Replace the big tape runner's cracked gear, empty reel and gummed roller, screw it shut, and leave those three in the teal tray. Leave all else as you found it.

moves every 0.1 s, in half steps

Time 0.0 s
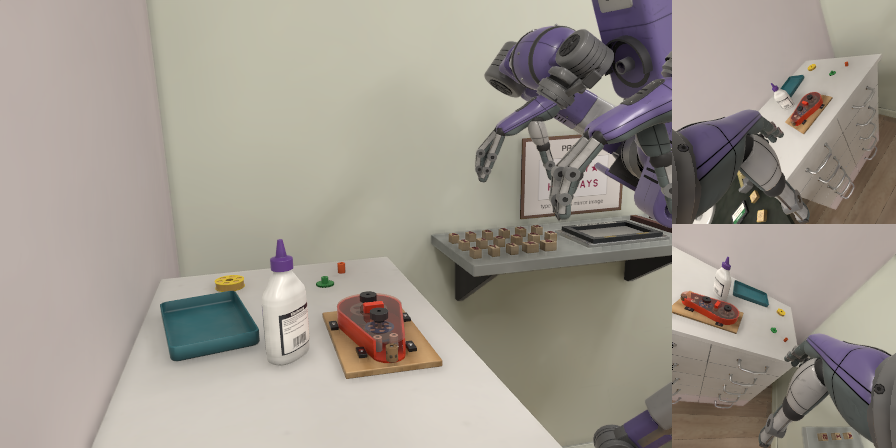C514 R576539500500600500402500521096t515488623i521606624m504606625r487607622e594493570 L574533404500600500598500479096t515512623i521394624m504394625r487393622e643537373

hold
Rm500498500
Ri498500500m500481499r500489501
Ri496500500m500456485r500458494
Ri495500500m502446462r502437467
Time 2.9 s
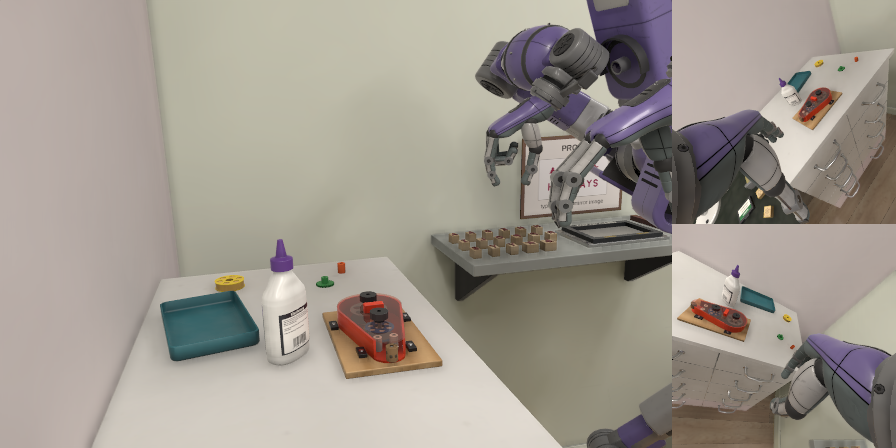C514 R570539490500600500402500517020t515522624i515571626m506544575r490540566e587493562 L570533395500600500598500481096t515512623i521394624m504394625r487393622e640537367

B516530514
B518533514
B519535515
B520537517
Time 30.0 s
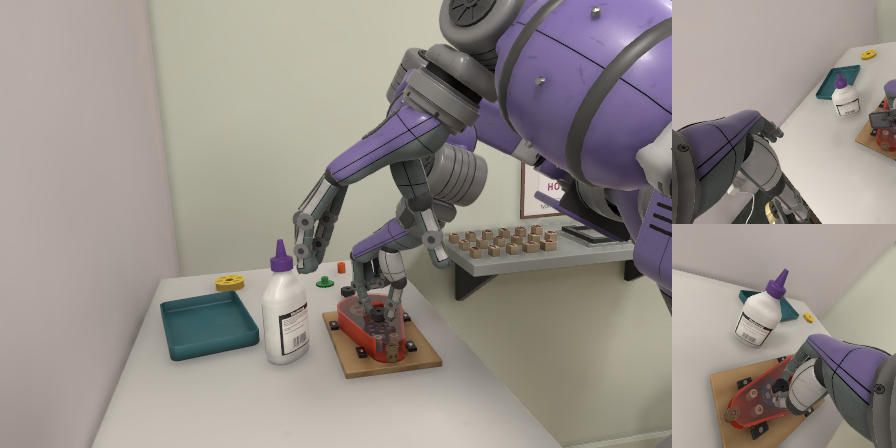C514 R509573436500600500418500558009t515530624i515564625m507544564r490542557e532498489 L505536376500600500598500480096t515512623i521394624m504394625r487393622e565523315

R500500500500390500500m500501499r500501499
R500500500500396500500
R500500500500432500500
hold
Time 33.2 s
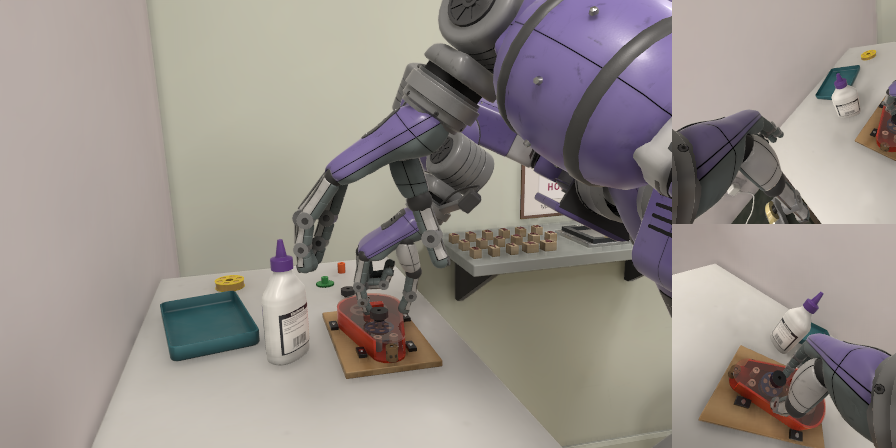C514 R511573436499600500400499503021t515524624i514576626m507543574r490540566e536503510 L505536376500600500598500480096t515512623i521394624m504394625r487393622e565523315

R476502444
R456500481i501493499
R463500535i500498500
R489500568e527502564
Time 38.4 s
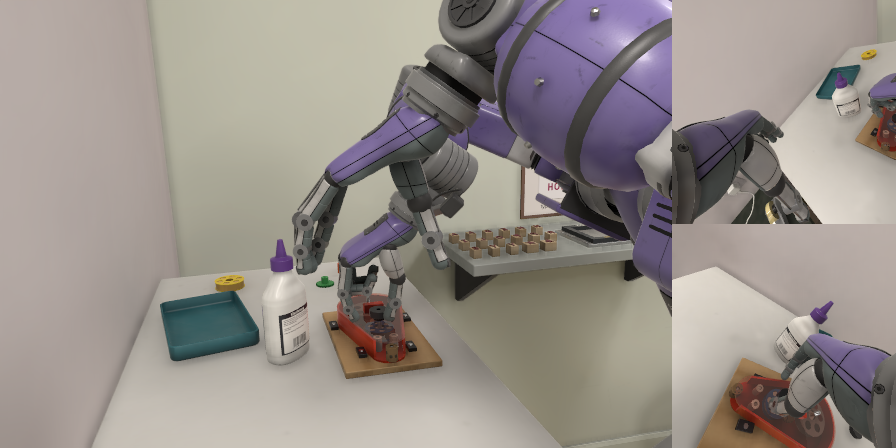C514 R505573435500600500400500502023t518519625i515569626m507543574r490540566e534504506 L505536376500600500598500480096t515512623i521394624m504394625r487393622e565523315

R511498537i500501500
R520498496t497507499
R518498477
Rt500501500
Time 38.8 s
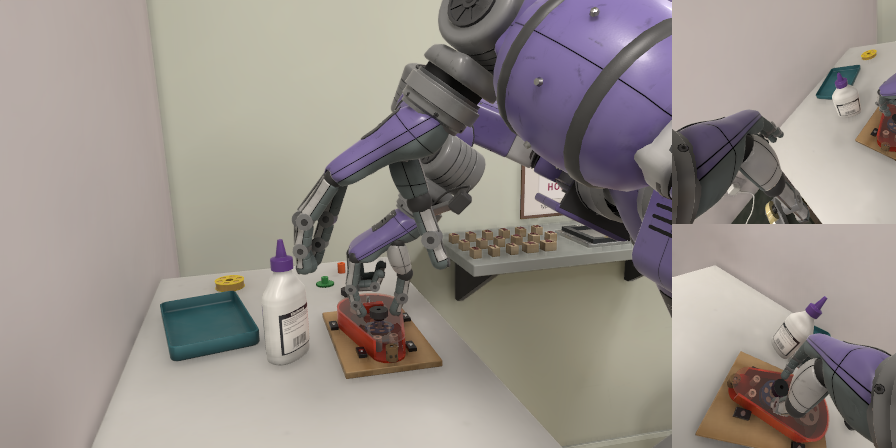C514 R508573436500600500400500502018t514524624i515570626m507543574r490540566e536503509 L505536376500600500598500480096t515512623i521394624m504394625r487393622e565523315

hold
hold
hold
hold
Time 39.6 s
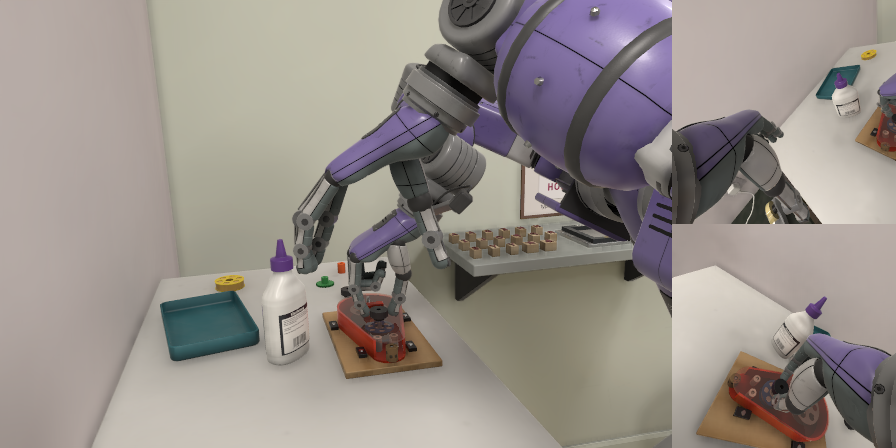C514 R509573436500600500400500502012t515528625i515566626m507543574r490540566e536503509 L505536376500600500598500480096t515512623i521394624m504394625r487393622e565523315

Rt501509497i501490497m500500499r500500499
Rt502517495i503483495m500500497r500500497
Rt502522493i503479493
Rm500500497r500500497
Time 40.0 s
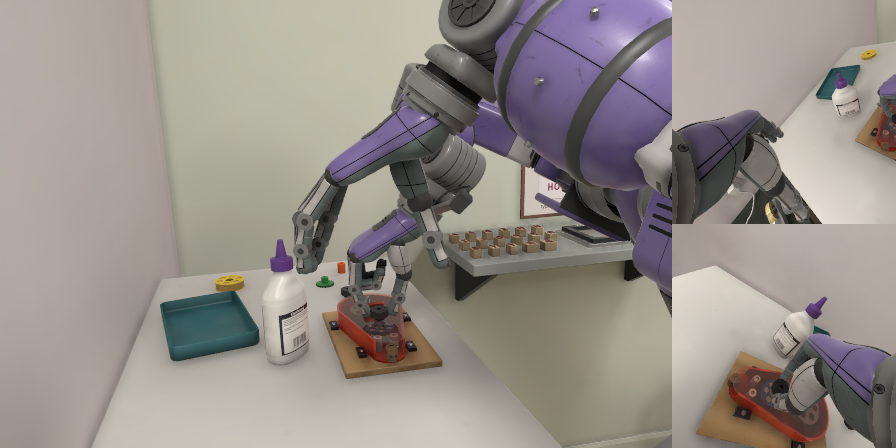C514 R509573436500600500400500502010t515529624i515564625m507544571r490540563e536503509 L505536376500600500598500480096t515512623i521394624m504394625r487393622e565523315

R501498498m500500497r500500497
R501494498m500500497
Rm500500497r500500497
R500496500
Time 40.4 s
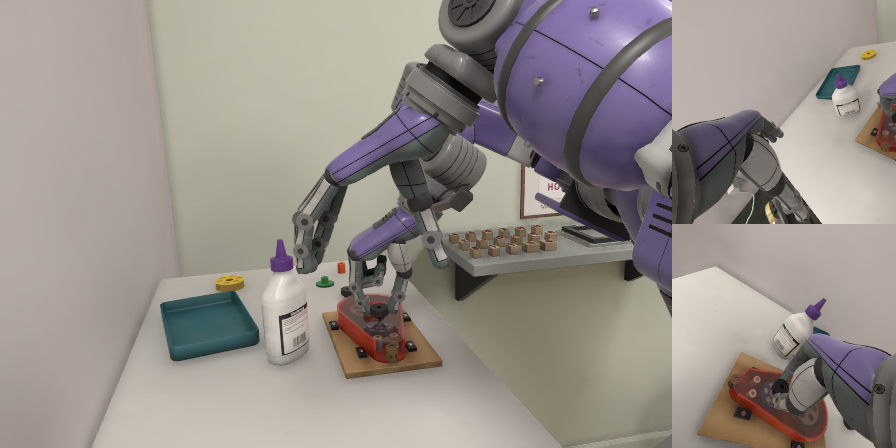C514 R509572436500600500400500502010t515529624i515564625m507544567r490540560e536502509 L505536376500600500598500480096t515512623i521394624m504394625r487393622e565523315

Rm500500497r500501497
hold
Rm500500497r500501498
R500492496t502518495i503482494m500501498r500501499
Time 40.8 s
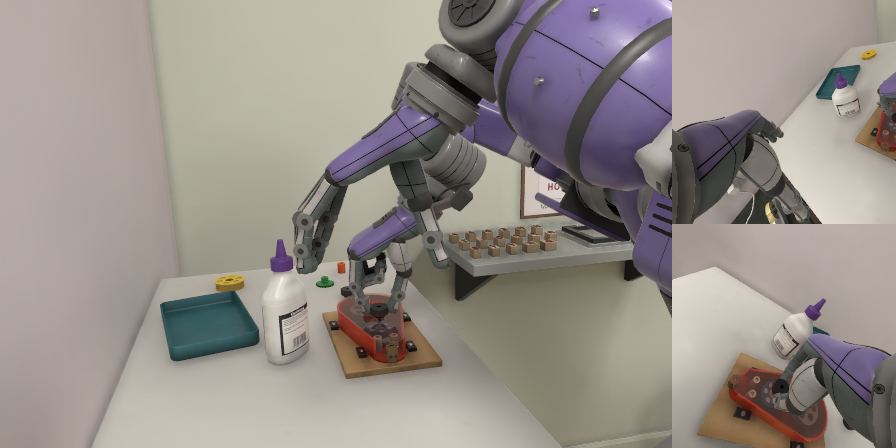C514 R509572436500600500400500502010t515529624i515564625m507544564r490542557e536502509 L505536376500600500598500480096t515512623i521394624m504394625r487393622e565523315

R496478489500502500500t502516496i503484495r500501499
R490478466500506500500t502515496i503485495m500501499r500501499
R480494435500510500500t502514496i502486496
R473516409500512500500t502513496i502487496e468502396
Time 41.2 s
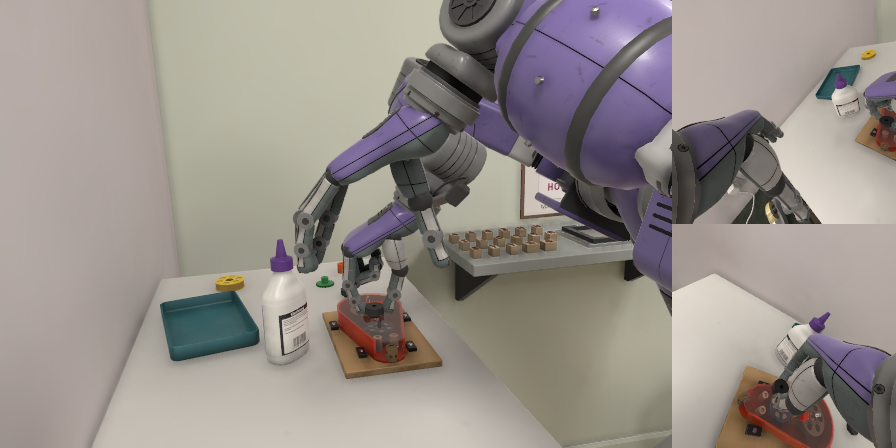C514 R506569427500600500400500507011t515529624i516564625m507545563r490543556e534501501 L505536376500600500598500480096t515512623i521394624m504394625r487393622e565523315

R470532401500514500500i501488496
R471540404500514500500t501512497
R475548414500514500500
R481546435499512502500i502488497
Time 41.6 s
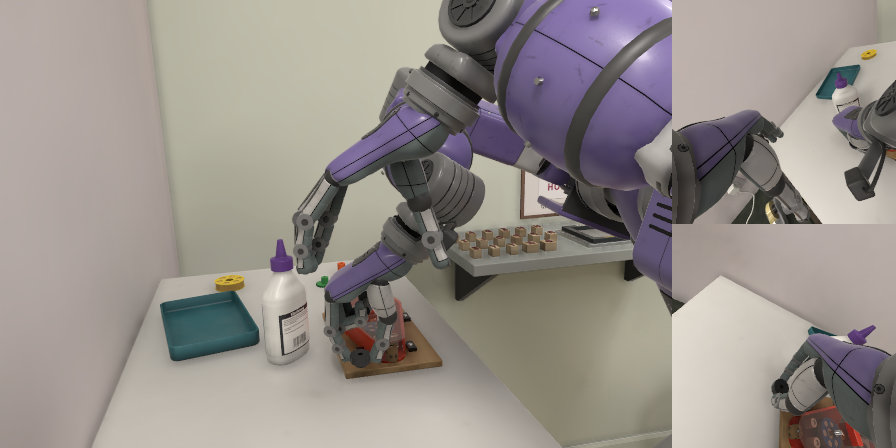C514 R500578408501600500401501517011t515529624i515564625m507545563r490543556e528506478 L505536376500600500598500480096t515512623i521394624m504394625r487393622e565523315

R489540463499508502500
R494530484499506502500i502489497
R497522496
R499512502t501511497
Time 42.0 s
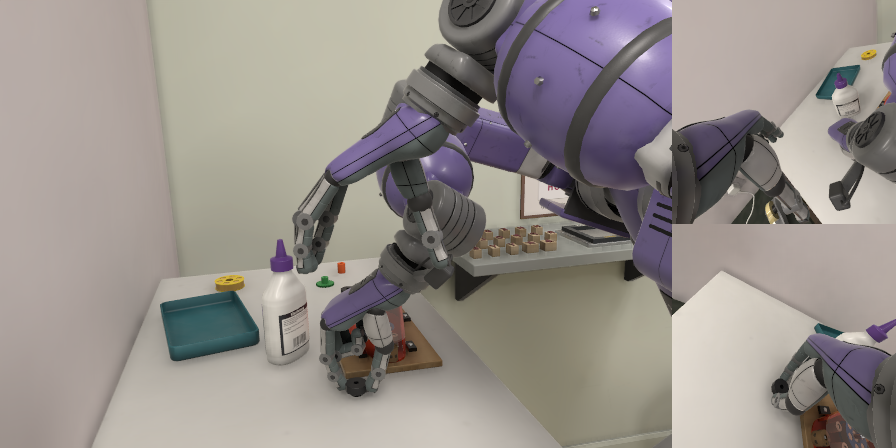C514 R499583405500600500402500521011t515529624i515564625m507545563r490543556e527510471 L505536376500600500598500480096t515512623i521394624m504394625r487393622e565523315

hold
R500502500
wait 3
R500500500500498500500t501509498i501491498
Rt500503499i500497499
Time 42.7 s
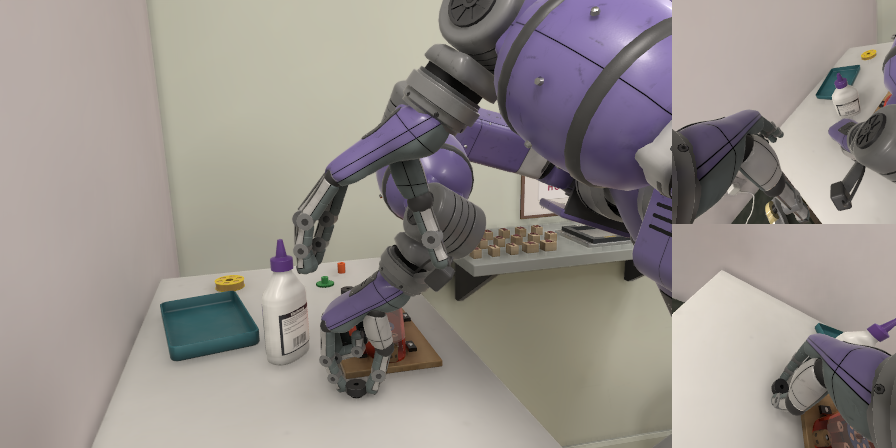C514 R499584405500600500402500520011t515529624i515564625m507545563r490543556e527511471 L505536376500600500598500480096t515512623i521394624m504394625r487393622e565523315

Rt500499500i500501500
Rt500499500i500501500
Rt500498500i500502500
R500500500500502500500t500498500i500502500
R500490500t500496500i500504500m500499502r500499502
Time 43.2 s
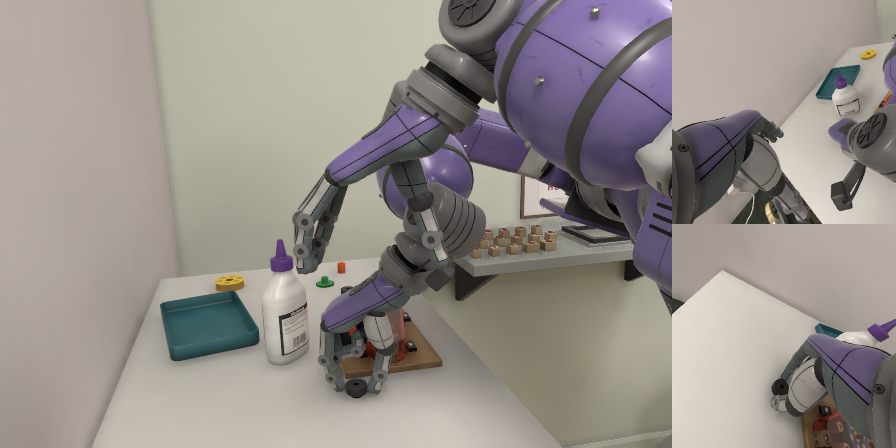C514 R499584405500600500402500520016t515526624i515568625m507545563r490543556e527511471 L505536376500600500598500480096t515512623i521394624m504394625r487393622e565523315

R500480500m500499505r500499505
R500470500m499498507r500499505
R500468500m499499507r500499506
R500474500m500500506r500499505
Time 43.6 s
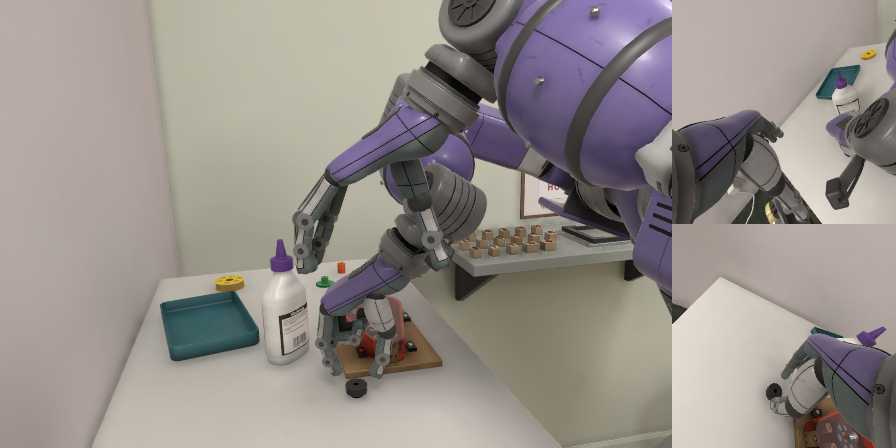C514 R499578405500600500402500521019t515523624i515571626m506543571r490541563e528508472 L505536376500600500598500480096t515512623i521394624m504394625r487393622e565523315

R500484500m500500502r500499504
R500492500m500501502
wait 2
Rm500500501
hold
Rt500496501i500505501m500500505
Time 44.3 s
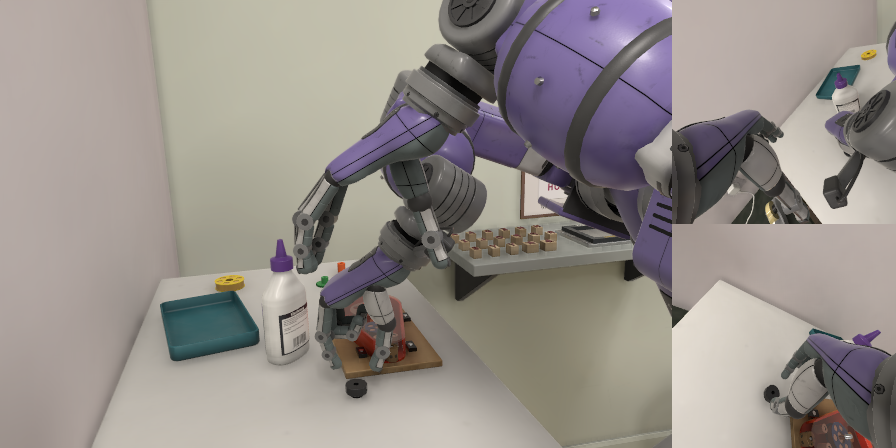C514 R499576405500600500402500521019t515523624i515571626m506543574r490540566e528507472 L505536376500600500598500480096t515512623i521394624m504394625r487393622e565523315

Rt500486502i500516502m499504522
Rt500474501i503524501m498527543
Rt500471498i506526498m497553543
Rt500479496i506518496m501552525
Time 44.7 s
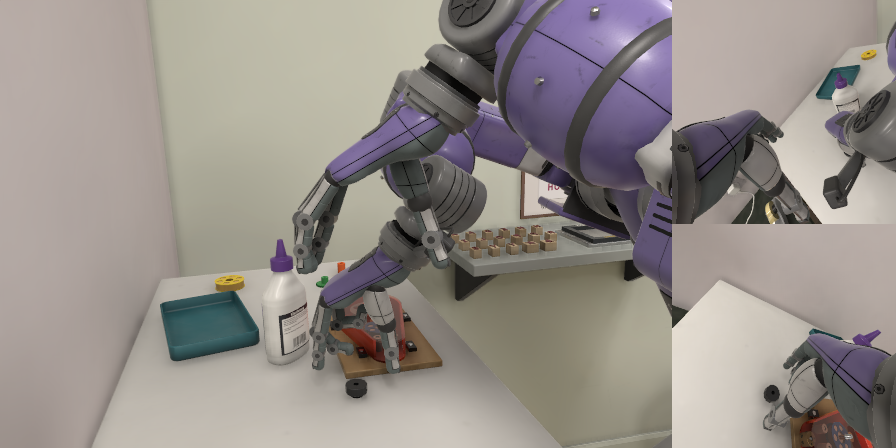C514 R499576405500600500402500521070t515498626i518596627m504569619r490540566e528507472 L505536376500600500598500480096t515512623i521394624m504394625r487393622e565523315

Rt500490497i506510497m502536506
Ri503504499m502516500
hold
hold
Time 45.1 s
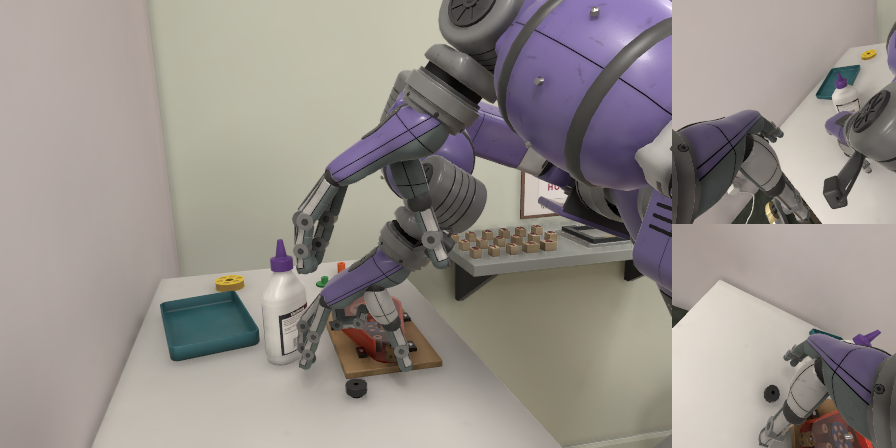C514 R499576405500600500402500520096t515488623i523606624m506606625r490540566e528507472 L505536376500600500598500480096t515512623i521394624m504394625r487393622e565523315

hold
hold
Rt500502501i500499500 L500500496
Rt500512502i500494501m500494500 L502500481
Rt500517502i500489501m500489500 L503502462
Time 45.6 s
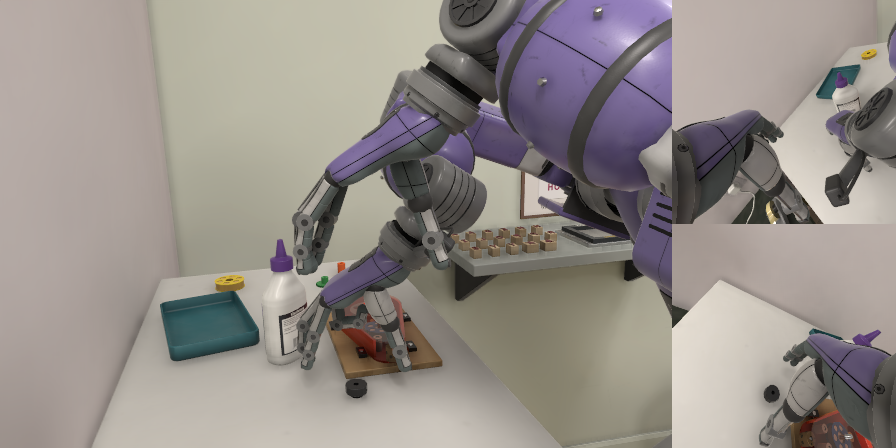C514 R499576405500600500402500520096t515491624i523603625m506605625r490540566e528507472 L505536375500600500598500480096t515512623i521394624m504394625r487393622e566523315

R500500500i500486501m500488500 L507502441
Rt500509500i500488500m500488500 L507502430
Rt500509500i500489500m500488500 L505500444
R501500503t500511500i500489500m500488500 L502500463
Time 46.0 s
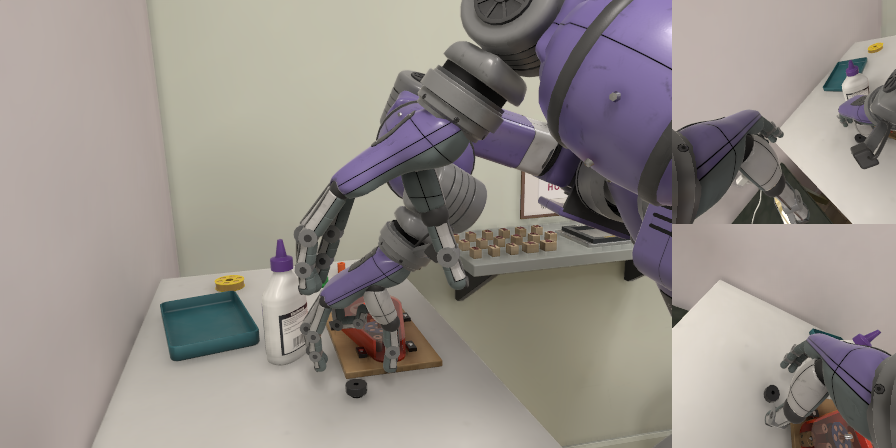C514 R499576405500600500402500520065t515508625i523586626m506588625r490540566e528507473 L506536363500600500598500480096t515512623i521394624m504394625r487393622e575525310

R501498512500510500500t500510500i500489500m500488500 L502500483
R502494523500520500500t500509500i500489500m500488500
R506492529500526500500t500509500i500488500m501488500
R507492530500526500500t500510500i500492500m501489500
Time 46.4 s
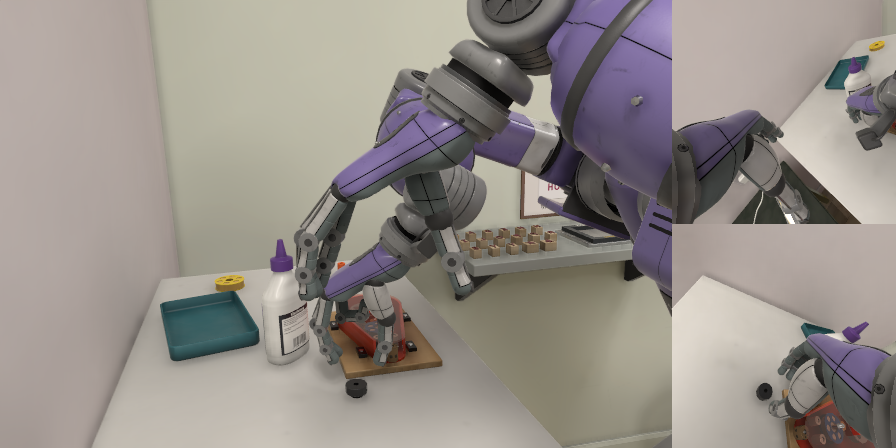C514 R500575409500600500405500531037t515520625i523572626m506573626r490540566e528506474 L506536360500600500598500480096t515512623i521394624m504394625r487393622e576526310

R506494529500526500500t500505500i500494500m500494500
R506494529501526498500t500505500m500496500
R506492529501526498500t500505498i500496499m500497499
R507490528500526500500t500502500i500499500m500499500
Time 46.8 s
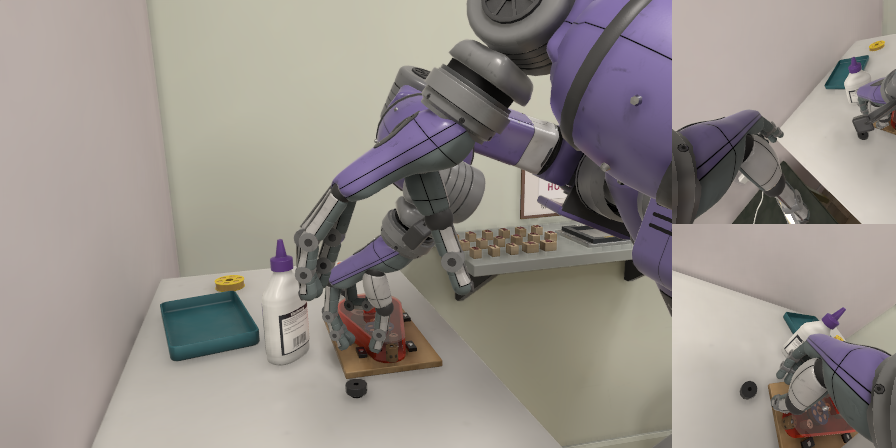C514 R501574415500600500413500549023t515528625i523565625m507565625r490540566e529505475 L506536360500600500598500480096t515512623i521394624m504394625r487393622e576526310

R507492528500526500500e505488504
R506492529500526500500t500499500
R506492529500528500500
R506492529501526498500
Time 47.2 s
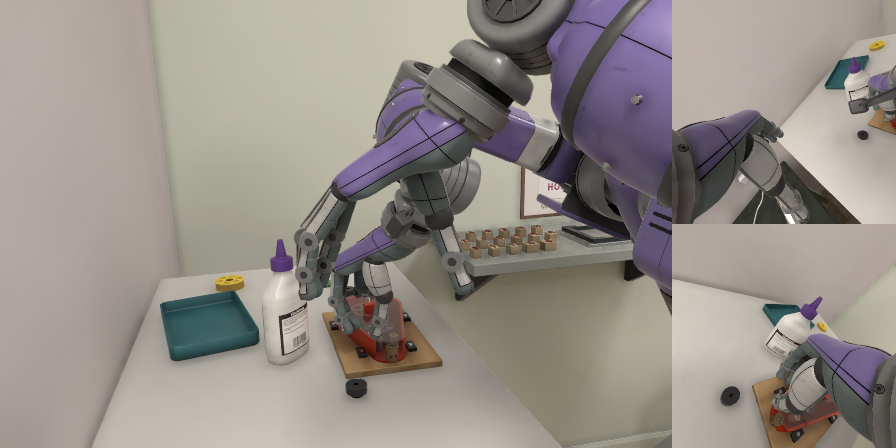C514 R503572421500600499423500564022t515528624i523565626m506565626r490540566e529503477 L506536360500600500598500480096t515512623i521394624m504394625r487393622e576525310

R504492529501526498500
R504492529502526501500
R506492529502526501500
R506492529500526500500
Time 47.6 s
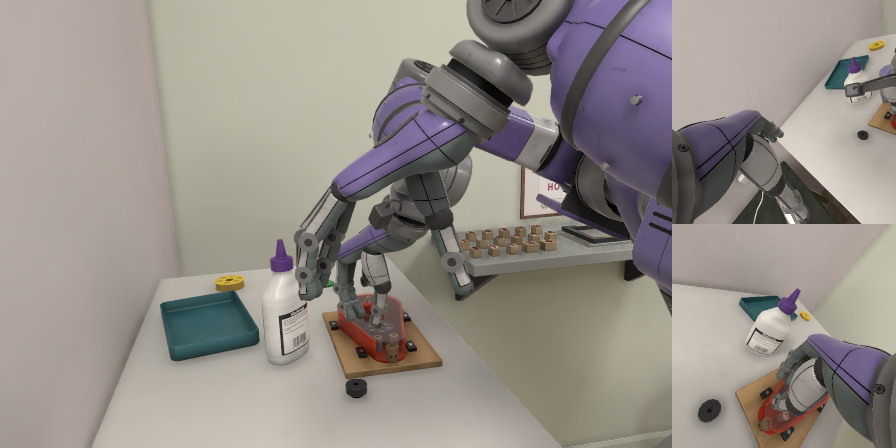C514 R503571426500600500435500576022t515528624i523565626m506565626r490540566e530502478 L506536360500600500598500480096t515512623i521394624m504394625r487393622e576525310

R506492529500526500500
R506492529500526500500
R506492529501526498500
R506494529501528498500
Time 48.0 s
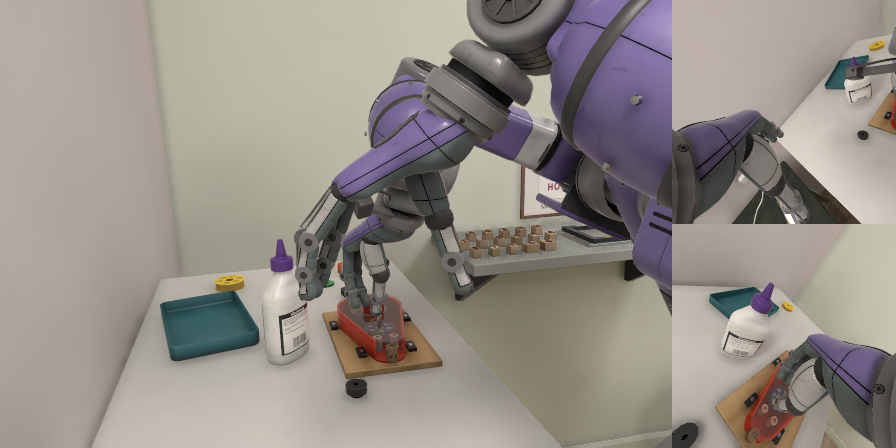C514 R505569433500600500452500588022t515528624i523565626m506565626r490540566e530502481 L506536360500600500598500480096t515512623i521394624m504394625r487393622e576525310

R506494529500526500500
R505496531500526500500
R506496529500526500500
R506500529500526500500
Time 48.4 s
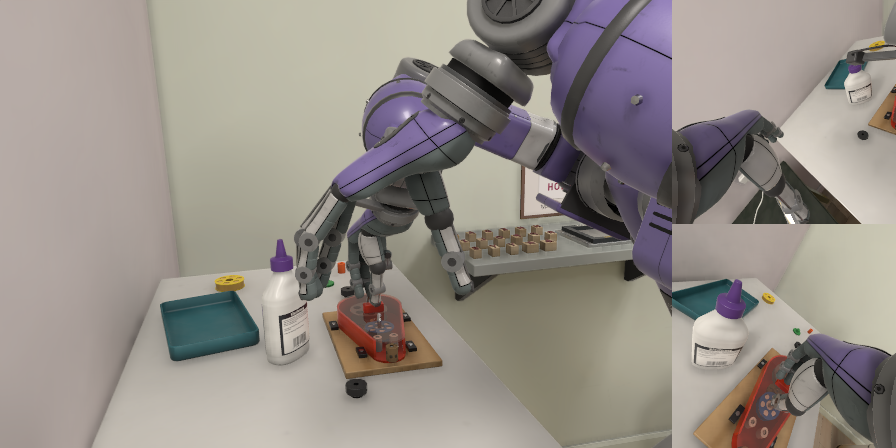C514 R506568439500600499470501595022t515528624i523565626m506565626r490540566e530502485 L506536360500600500598500480096t515512623i521394624m504394625r487393622e576525310

R506504529502526501500
R507510528501524498500
R505520518501518498500e499504506
R502528510500510500500
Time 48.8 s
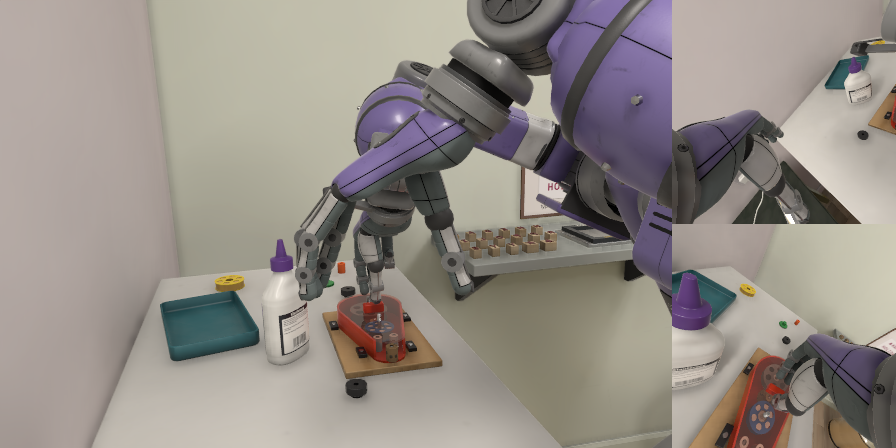C514 R507570445500600500486500599022t515528624i523565626m506565626r490540566e530503488 L506536360500600500598500480096t515512623i521394624m504394625r487393622e576526310

R500524500500504500500
R500518500 L500500500
R500510500
hold
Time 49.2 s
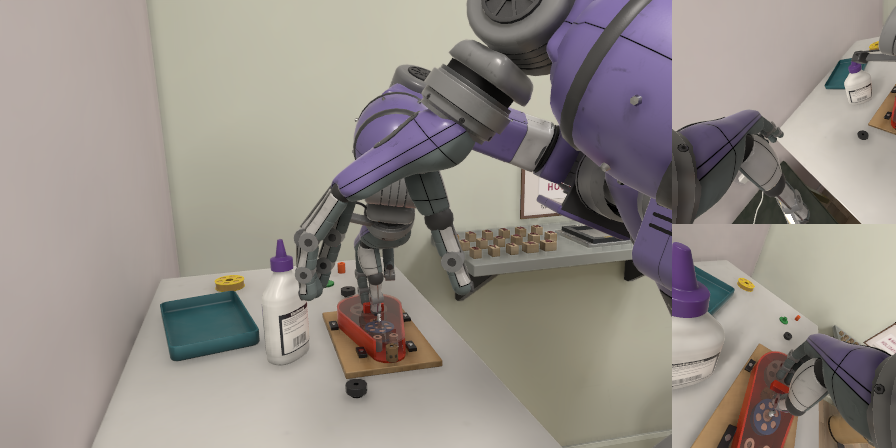C514 R507574445500600500488500599022t515528624i523565626m506565626r490540566e529504487 L506536360500600500598500480096t515512623i521394624m504394625r487393622e576526310

hold
Rt500502500i500496500m500497500
Rt500505500i500494500m500494500
Ri500494500
Rt500504500i500494499m500494499
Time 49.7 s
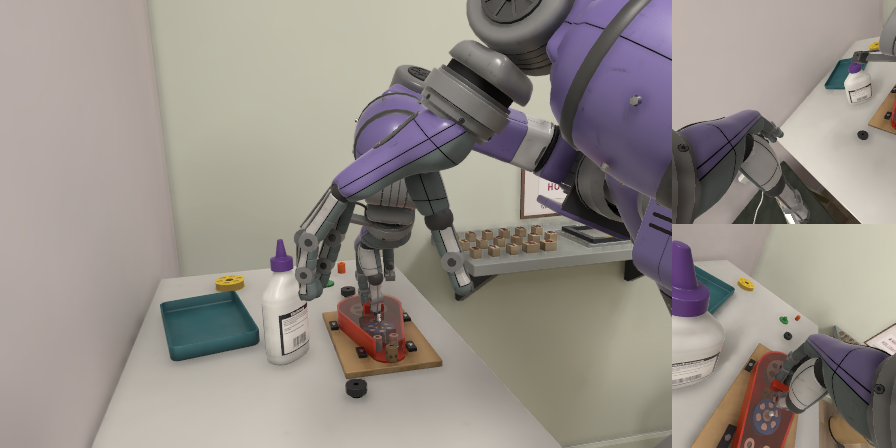C514 R507574445500600500488500599013t515532624i523560626m506560626r490540566e529504487 L506536360500600500598500480096t515512623i521394624m504394625r487393622e576526310

Rt500504500i500494499m500494499
Rt500504500i500494500m500499500
Rt500501499i500499499m500499499
Rt501506498i499498498m499497498r500500499
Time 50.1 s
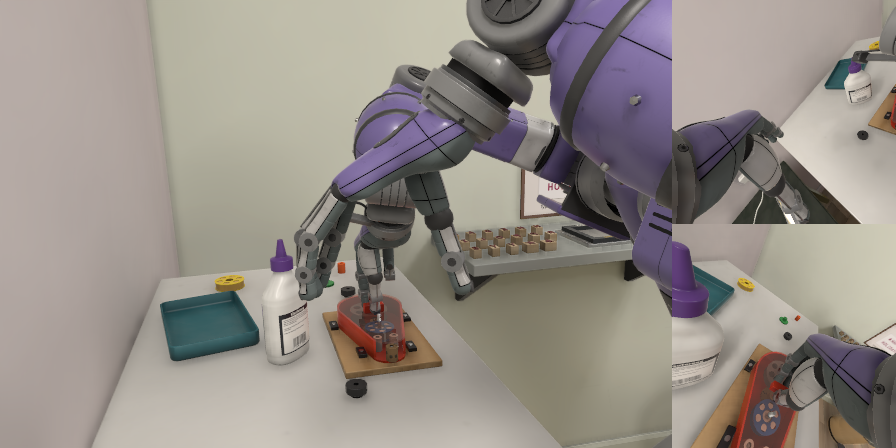C514 R507574445500600500488500599009t515533625i524557626m507559626r490540566e529504487 L506536361500600500598500480096t515512623i521394624m504394625r487393622e576526310

Rt501510497i499496498m499494498r500500497
Rt501509497
R500496500i499495499m500495498r500500497
R500482500r500500497
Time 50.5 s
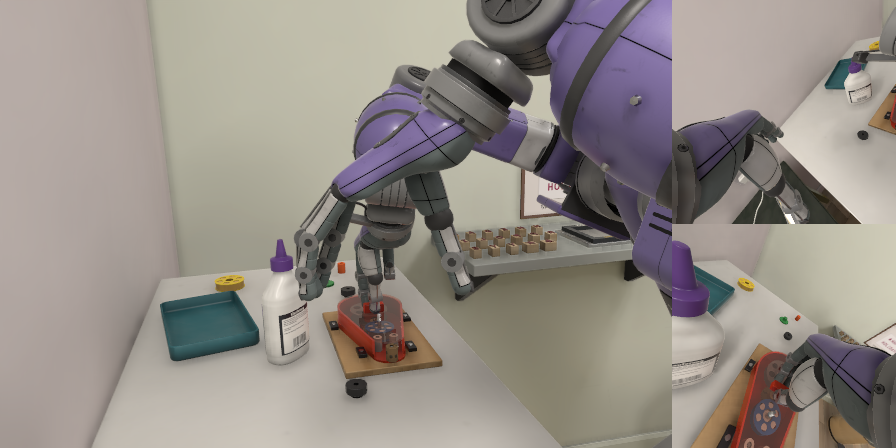C514 R507574445500600500487500599008t515535624i524557626m506558626r490540562e529504487 L506536360500600500598500480096t515512623i521394624m504394625r487393622e576526310

R500462500500498500500i499495498
R496436505500490500500r500500497
R489416513500482500500e525456521
R479404525500476500500r500501497e540436528
